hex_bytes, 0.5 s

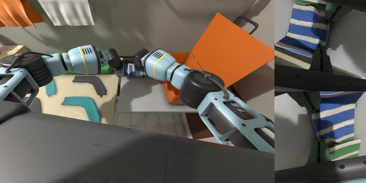R -2 505 476, -12 94 32, -2 -33 95, 3. L -89 502 477, 19 92 33, 2 34 -94, 3. Base. Head 9 57. Camera 1307, 0 84 54, 100 0 0

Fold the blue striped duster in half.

80C7DA7B57F37FE7FDE048098267C97FD80C81DDEE800800800800800
